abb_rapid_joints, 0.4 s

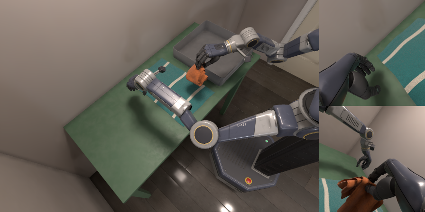R joints 26 35 -59 110 32 -52 4, 499 58 1037, 39 42 -82, 56 60 58, 5, tips 16 35 124, 22 55 126, 9 55 128, -13 48 122, -28 49 109. L joints 33 73 -65 45 67 -58 -11, 710 278 944, 0 1 -100, -96 28 0, 39, tips 15 -20 125, 21 -74 125, 4 -73 125, -13 -74 121, -28 -76 109. Torso joints 592. Base. Camera 279 609 1707, 34 -35 -87, -81 -58 -8
T_ROB_R: MoveAbsJ [25.8,34.8,-58.9,110.3,32.0,-52.1,3.6], vmax, fine, tool0;
T_ROB_R: g_MoveTo 4.6;
T_ROB_R: Set_thumb [16.1,35.2,124.4];
T_ROB_R: Set_index [21.6,54.7,126.2];
T_ROB_R: Set_middle [9.4,54.8,127.6];
T_ROB_R: Set_ring [-13.0,48.5,121.7];
T_ROB_R: Set_little [-27.7,49.4,109.4];
T_ROB_L: MoveAbsJ [32.8,73.4,-65.3,44.8,66.9,-58.1,-10.7], vmax, fine, tool0;
T_ROB_L: g_MoveTo 38.6;
T_ROB_L: Set_thumb [15.2,-19.9,124.8];
T_ROB_L: Set_index [21.3,-73.5,125.5];
T_ROB_L: Set_middle [3.6,-73.4,125.3];
T_ROB_L: Set_ring [-12.6,-73.9,121.4];
T_ROB_L: Set_little [-28.0,-75.9,109.4];
Set_torso [592.2];
Set_base [0.0,0.0,0.0];

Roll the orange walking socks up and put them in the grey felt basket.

T_ROB_R: MoveAbsJ [25.9,34.7,-59.0,110.5,32.0,-52.2,3.6], vmax, fine, tool0;
T_ROB_R: g_MoveTo 0.0;
T_ROB_R: Set_thumb [20.3,73.4,104.3];
T_ROB_R: Set_index [19.6,31.8,115.2];
T_ROB_R: Set_middle [5.3,40.0,119.6];
T_ROB_R: Set_ring [-12.6,47.4,121.5];
T_ROB_R: Set_little [-27.5,49.2,109.3];
T_ROB_L: MoveAbsJ [32.9,73.3,-65.3,45.2,66.8,-58.2,-10.4], vmax, fine, tool0;
T_ROB_L: g_MoveTo 38.4;
T_ROB_L: Set_thumb [15.3,-19.9,124.8];
T_ROB_L: Set_index [21.3,-73.3,125.1];
T_ROB_L: Set_middle [3.6,-73.3,124.8];
T_ROB_L: Set_little [-27.9,-76.1,109.4];
Set_base [-0.5,0.4,0.0];
